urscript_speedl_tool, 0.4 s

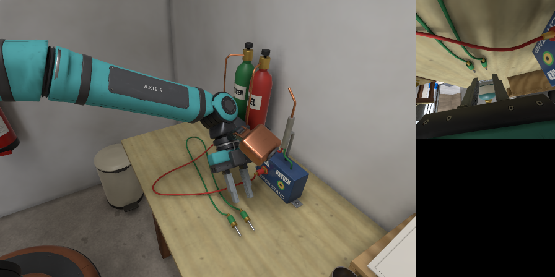R 94 476 404, 28 71 -65, 92 0 40, 30. Camera 542, 1 60 80, 100 -2 0

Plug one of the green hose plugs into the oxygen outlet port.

speedl(in_tool([-0.002, -0.001, 0.003, 0.00, 0.01, 0.00]), a=5)
rq_move(186)
